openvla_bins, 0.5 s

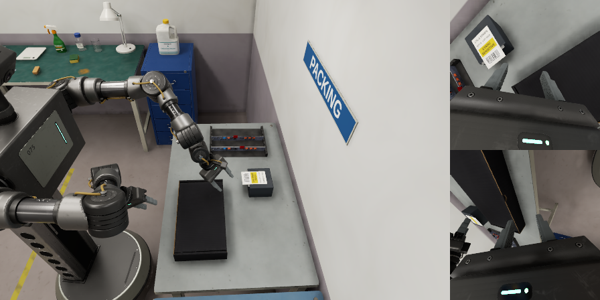R -310 222 1119, 47 38 80, -86 39 33, 45. L -1 137 1178, 48 64 59, -64 72 -26, 68. Base. Camera 1086, 2 -70 -71

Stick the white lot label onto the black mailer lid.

128 128 128 128 128 128 105 136 107 142 165 170 145 157 128 128 128
